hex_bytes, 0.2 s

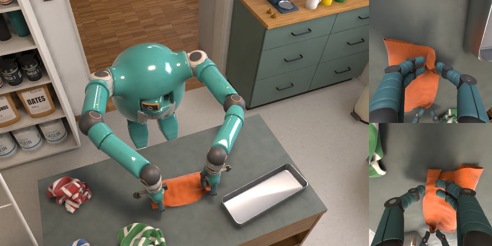R -108 1205 622, 7 99 7, -32 -5 94, 21, tips 0 -19 145, 12 18 147, -12 19 146. L 89 1206 688, -9 100 1, 32 4 -95, 21, tips 0 20 145, 12 -18 146, -12 -18 146. Base. Camera 2101, -1 76 66, 100 1 0

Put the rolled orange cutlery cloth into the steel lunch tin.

81080679082D7FB7F9D6480080080080080080080080080080C7FA7817DA7FF803D4F800800800800800800800800800800800800
